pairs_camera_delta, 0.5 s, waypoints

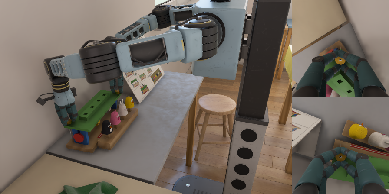R -135 -33 1150, 2 88 47, -2 47 -88, 0, tips 19 -3 130, 19 5 131, -19 5 130, -19 -4 129. L -299 89 933, 3 88 47, -62 -35 70, 0, tips 19 0 127, 19 -6 132, -19 -3 129, -19 5 131. Base. Camera 631, -3 -88 -47

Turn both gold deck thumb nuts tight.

R: position x=+0 y=+0 z=-1 rotation rx=+0.4 ry=+19.1 rz=+10.2 grip=+12 thumb thumb_x=+0 thumb_y=-12 thumb_z=+2 index index_x=+0 index_y=+10 index_z=+0 middle middle_x=+0 middle_y=+11 middle_z=+1 ring ring_x=+0 ring_y=-12 ring_z=+2 | L: position x=+1 y=+0 z=+0 rotation rx=+0.7 ry=+19.8 rz=+10.5 grip=+13 thumb thumb_x=+0 thumb_y=+15 thumb_z=+4 index index_x=+0 index_y=-10 index_z=+0 middle middle_x=+0 middle_y=-12 middle_z=+2 ring ring_x=+0 ring_y=+10 ring_z=+0 | base forward=+0 left=+0 turn_left=+0.0
